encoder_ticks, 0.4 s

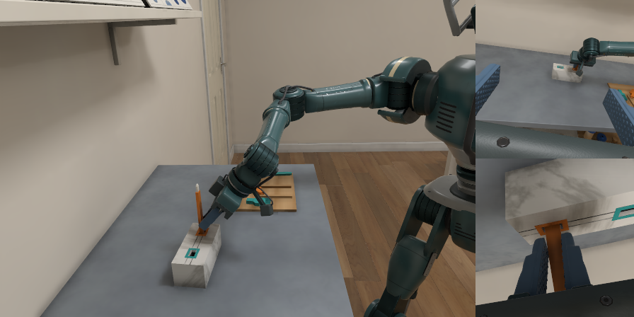R joints 86 40 -97 75 -132 79 -88, 638 -360 90, 42 -49 -77, 76 65 0, 16. L joints 29 34 17 143 -99 79 2, 382 170 364, 65 -75 -14, -76 -65 -6, 110. Torso joints 409. Base. Camera 1025 264 534, -58 -73 -37, -77 63 -5
3022,2504,947,2905,551,2946,1051,16,2373,2434,2236,3678,923,2950,2071,110,409,0,0,2048

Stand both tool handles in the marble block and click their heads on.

3011,2500,943,2894,544,2935,1057,0,2374,2433,2233,3676,921,2949,2070,110,409,0,0,2048
